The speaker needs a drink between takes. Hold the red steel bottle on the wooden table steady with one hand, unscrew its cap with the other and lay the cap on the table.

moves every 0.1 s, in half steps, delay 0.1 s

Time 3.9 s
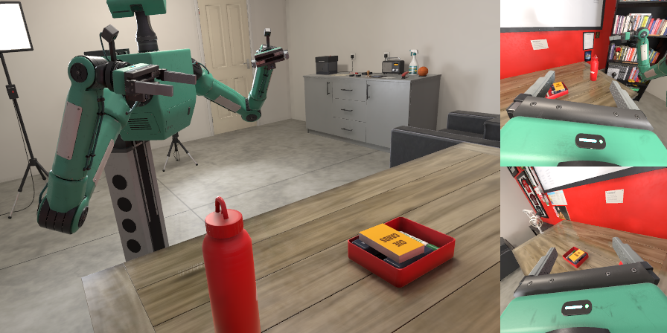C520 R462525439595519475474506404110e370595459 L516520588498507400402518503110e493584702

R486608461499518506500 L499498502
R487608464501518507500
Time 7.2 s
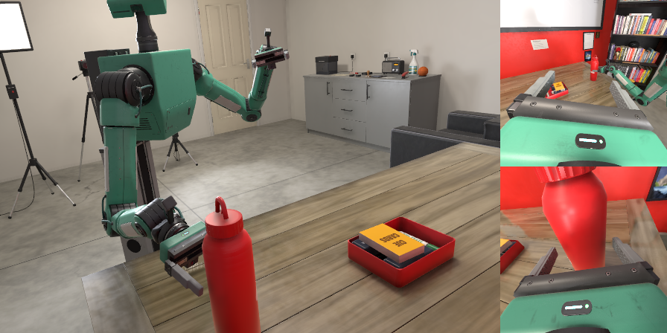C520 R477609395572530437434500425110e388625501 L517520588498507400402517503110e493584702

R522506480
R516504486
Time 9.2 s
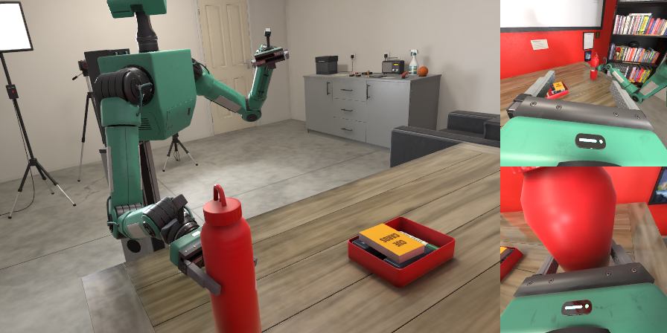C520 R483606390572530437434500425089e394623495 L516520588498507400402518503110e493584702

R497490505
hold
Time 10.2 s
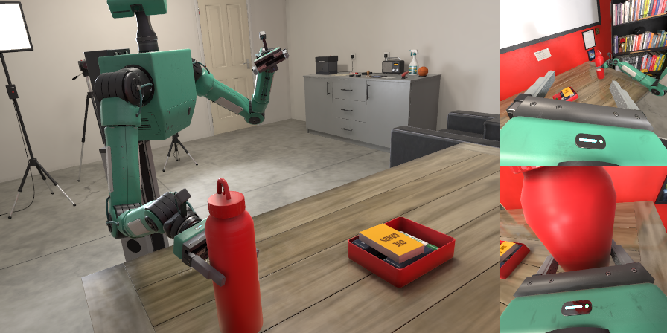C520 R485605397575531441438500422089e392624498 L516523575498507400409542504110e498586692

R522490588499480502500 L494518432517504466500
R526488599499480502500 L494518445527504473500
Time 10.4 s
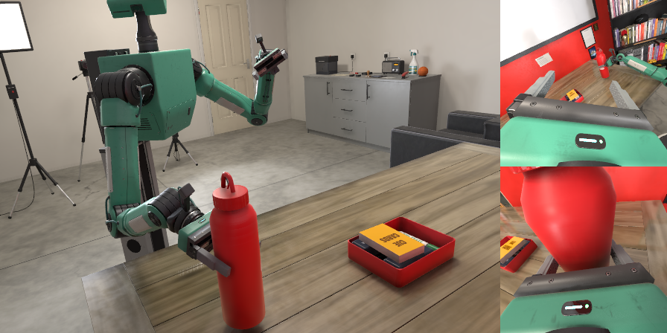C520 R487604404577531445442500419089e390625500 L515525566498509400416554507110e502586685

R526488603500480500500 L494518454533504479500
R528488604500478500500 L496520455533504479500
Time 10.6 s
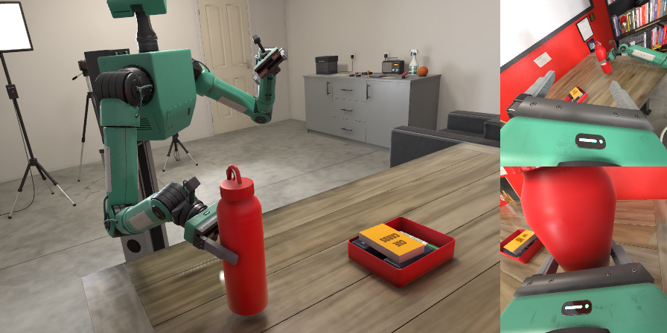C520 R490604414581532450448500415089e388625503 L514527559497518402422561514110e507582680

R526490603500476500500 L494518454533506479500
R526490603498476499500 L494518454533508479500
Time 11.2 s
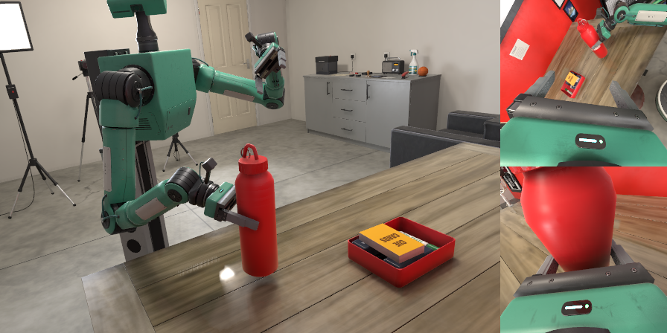C520 R498602445590533471469500405089e382626511 L513534544498553415439566543110e521562663

R525492605499478497500 L494518459531514482500
R525492605501478498500 L494520459532514485500
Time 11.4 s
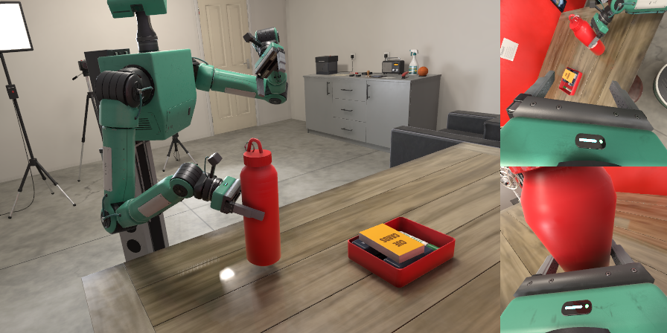C520 R501602455592532478476500403089e381627513 L513536539498563422446565554110e524556656

R523494604500478500500 L494518459532514485500
R525496605499476497500 L494518459532516485500
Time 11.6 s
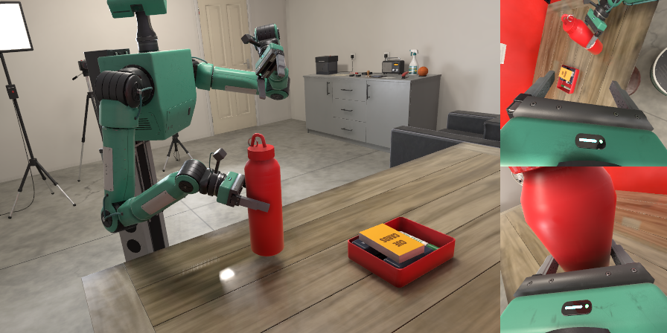C520 R504602466594532485484500401089e381627515 L513538534498572431452560564110e525550649

R523496604499476497500 L494518459534518486500
R524496602499478497500 L494520459534518486500
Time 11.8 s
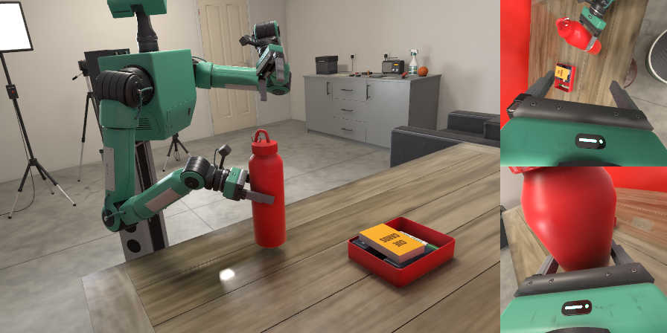C520 R507602477595532493492500400089e381627517 L512540530498580440459554573110e526544642

R522496597499480497500 L493520461533518488500
R521500590499482497500 L495520461532518490500
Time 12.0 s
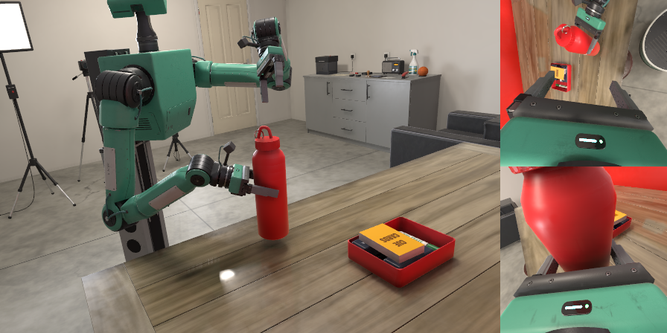C520 R509602487595531500500500400089e381627519 L512543525498587451467546582110e526538633

R518502579501484498500 L495520461531520491500
R514506570501488498500 L494522463533520492500
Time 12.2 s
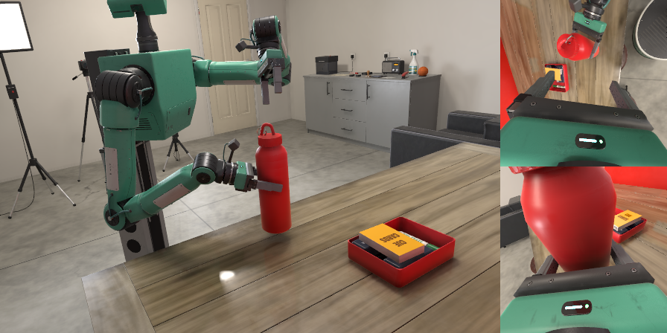C520 R512603496595530506507500400089e381628521 L512545520499592462474537589110e524534625

R511514557 L493526465533520492500
R508522545 L495526466532522494500e469456430
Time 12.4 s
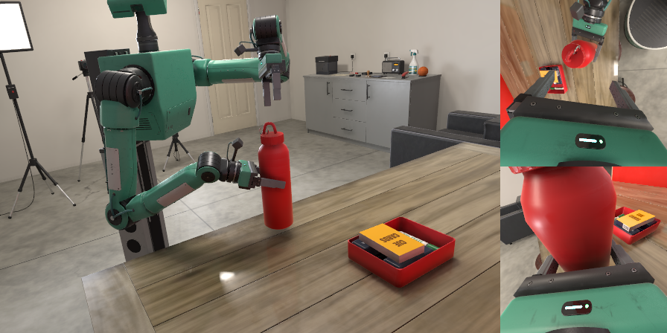C520 R513604504595530511511500401089e382628523 L511548516499596473482526595110e522529617

R504524527 L495526475527526496500e471450438
R499524515500498500500 L497524483522530496500e475452458
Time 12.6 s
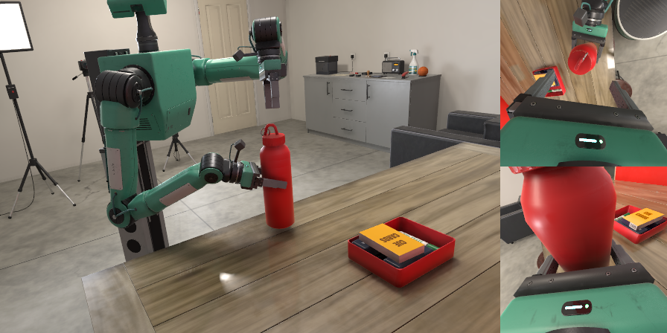C520 R515607508595529511512500401089e382628527 L511551512499599485490515598110e519525609

R497520505 L499520493517534497500e480470465
R498516504 L498516499513534497500e485480477
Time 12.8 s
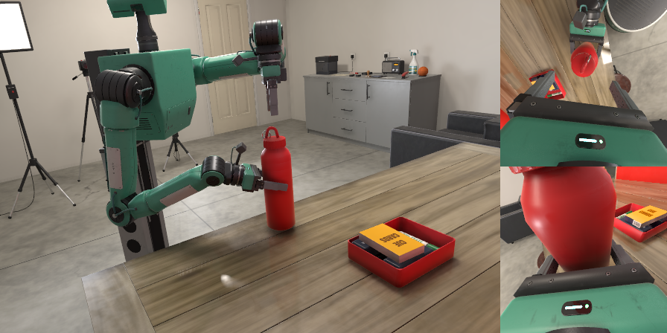C520 R515609510595529511512500401089e380628528 L510554510499600494501506600110e516520604

L498506504505522498500e493486487
R498500504
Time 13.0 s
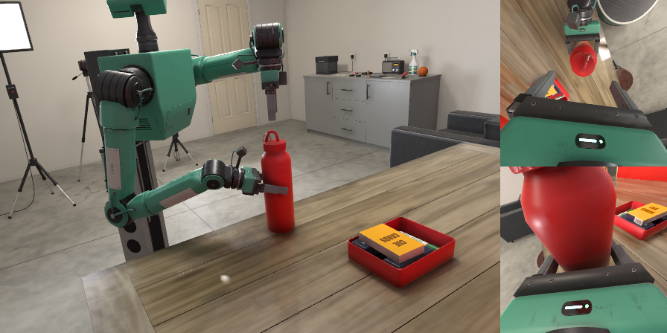C520 R515612510595529512512500401089e379628528 L511556509499600500514501599110e514517601

L498498504
L499498502500500500500
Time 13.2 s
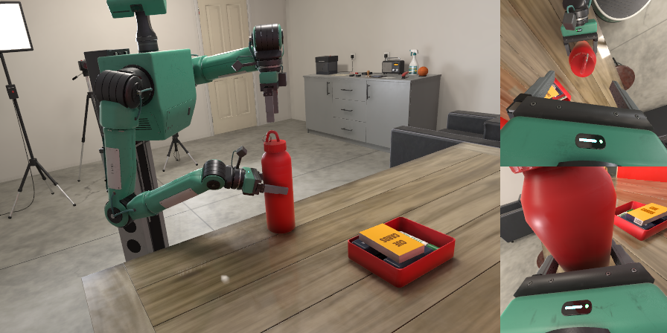C520 R515612510595529512512500401089e380628528 L511556509500600500518500598110e514517602

hold
hold
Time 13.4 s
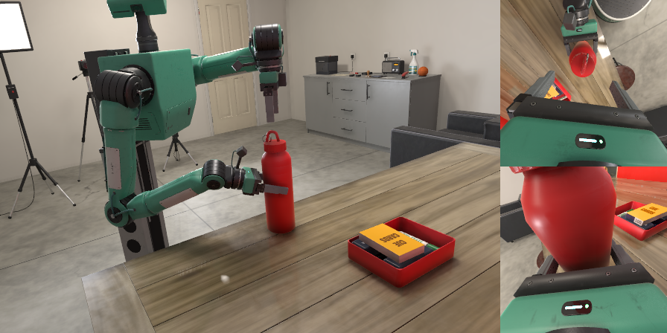C520 R515612510595529512512500401089e380628527 L511556509500600500518500598110e514517601

hold
hold
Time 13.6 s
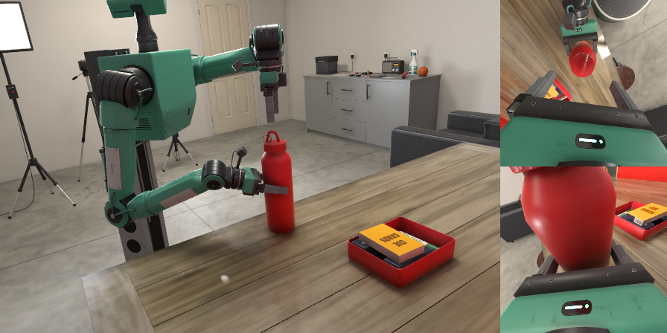C520 R515612510595529512512500401089e380628527 L511556509500600500518500598110e514517601

L497496505
L496496507
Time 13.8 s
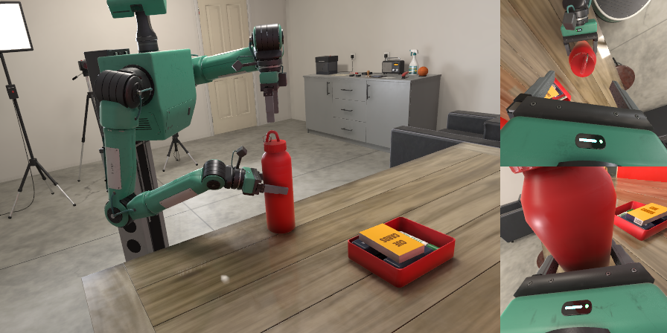C520 R515612510595529512512500401089e380628527 L511556509500600500518500598110e514517601

hold
L498496504
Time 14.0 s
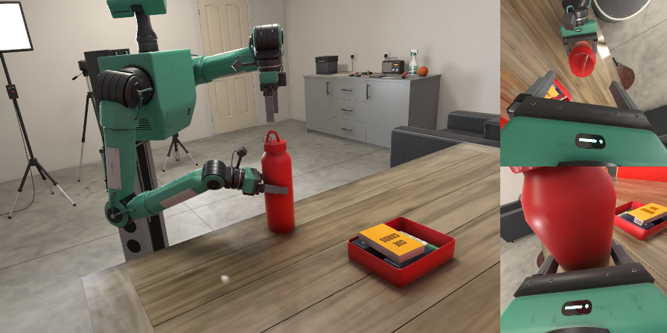C520 R515612510595529512512500401089e380628527 L510556510500600500518500598110e514517602

hold
hold
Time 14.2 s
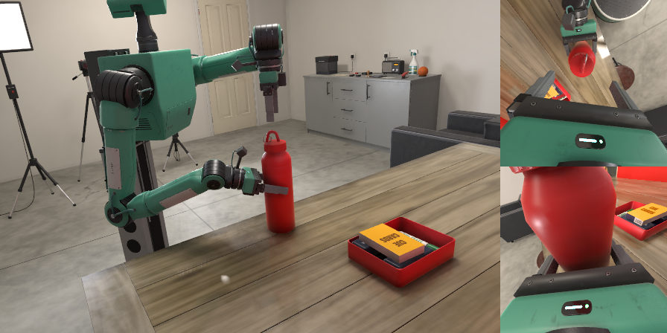C520 R515612510595529512512500401089e380628527 L510556510500600500518500598110e514517602

R496496503 L496498503500524500500
R496494503 L496498503500550500500
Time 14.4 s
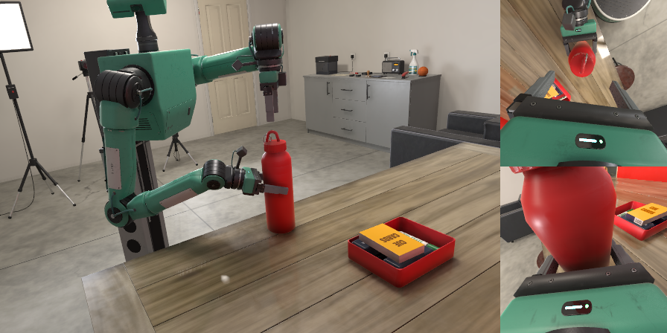C520 R515612510595529512512500401089e380628527 L510556510500600500518500598110e514517602

L498498504499576502500
L498498504499590502500
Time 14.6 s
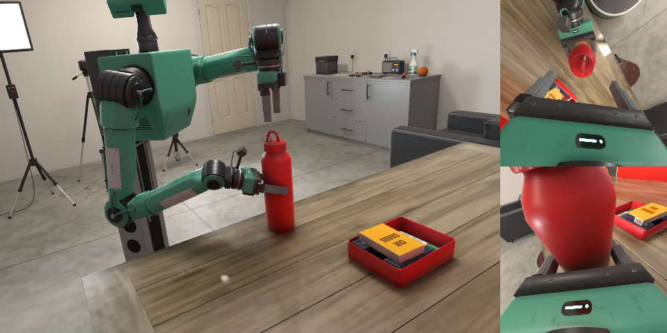C520 R515612510595530512512500401089e380628528 L510556510500600500534500594110e514517602

L498498504500594500500
L496500503500588500500
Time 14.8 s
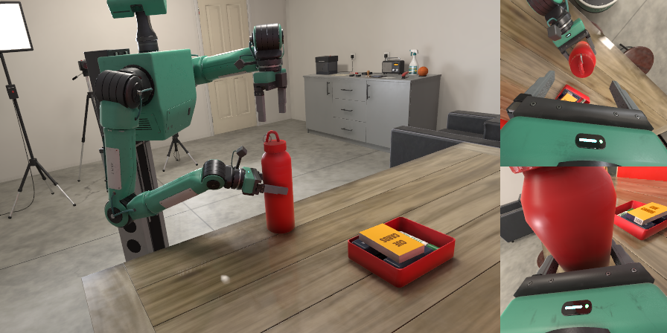C520 R515612510595530512512500401089e380628528 L510556510499600500562500579110e514517602

L496522500500570500500
L496546498498552499500
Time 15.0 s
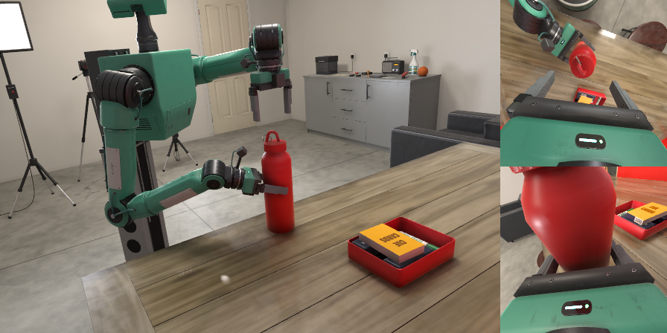C520 R515612510595530512512500401089e380628528 L510556510499600501584500555110e514517601

L496562498498542499500
L497560501500538500485
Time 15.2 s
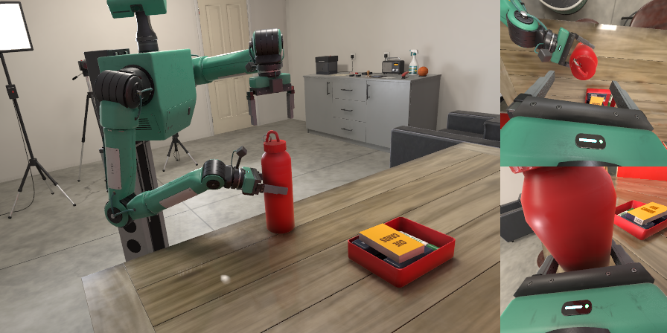C520 R515612510595530512512500401089e380628528 L510561509500600500593500537110e514520601

L498548504500530500500
L498534504500522500500
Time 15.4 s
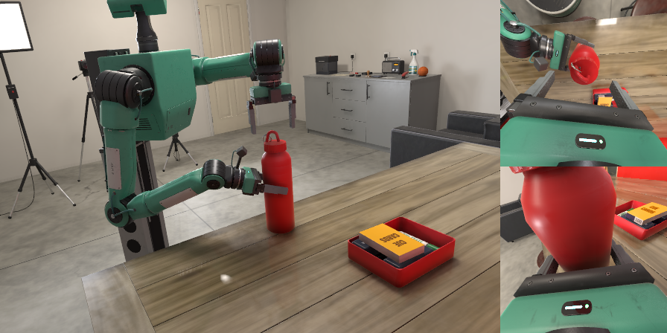C520 R515612510595530512512500401089e380628528 L510568509500600500597500524102e515523601

L498518504
R498494504 L496504503500504500500
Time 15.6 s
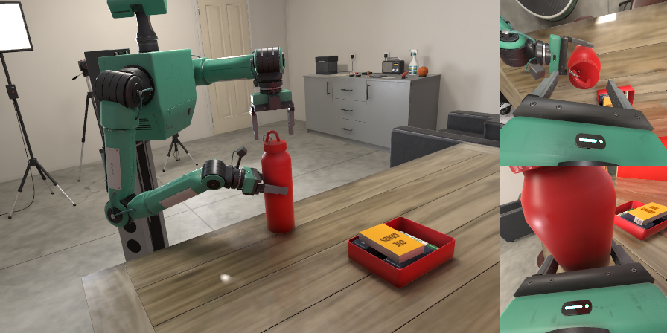C520 R515612510595530512512500401089e380628528 L510572509500600500599500515095e515526602

hold
hold
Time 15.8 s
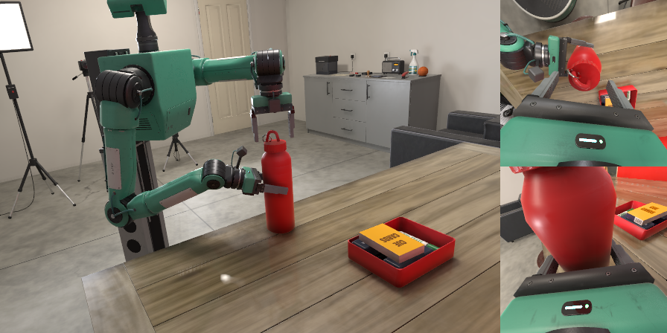C520 R515612510595530512512500401089e380628528 L510573509500600500599500514095e515526602

L498498504
hold
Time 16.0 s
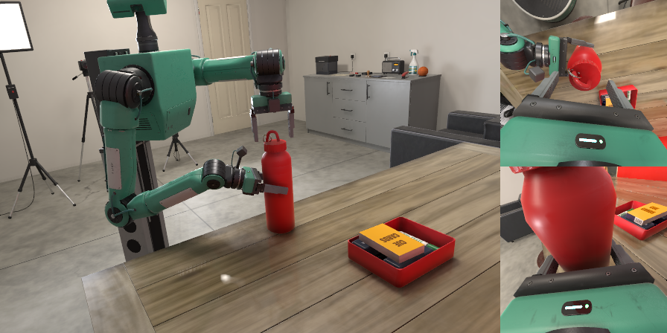C520 R515612510595530512512500401089e380628528 L510572509500600500599500513095e515526602

hold
L499514502
